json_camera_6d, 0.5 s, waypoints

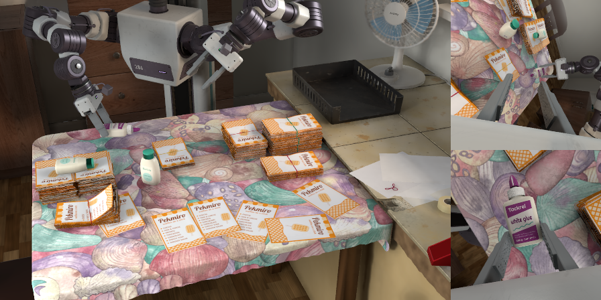R -366 -61 1818, 40 80 44, -5 50 -87, 54. L -85 -198 1684, -69 71 14, -70 -70 13, 49. Camera 902, -2 -86 -50
{"right": {"position": [-0.366, -0.061, 1.818], "rotation": [0.914, -0.329, -0.238, -0.046, 0.498, -0.866], "gripper": 0.054}, "left": {"position": [-0.085, -0.198, 1.684], "rotation": [-0.195, 0.006, -0.981, -0.697, -0.705, 0.134], "gripper": 0.049}}

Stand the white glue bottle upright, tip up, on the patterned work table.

{"right": {"position": [-0.239, -0.100, 1.752], "rotation": [0.567, -0.698, -0.437, -0.276, 0.339, -0.899], "gripper": 0.045}, "left": {"position": [-0.085, -0.198, 1.684], "rotation": [-0.194, 0.008, -0.981, -0.697, -0.705, 0.132], "gripper": 0.049}}
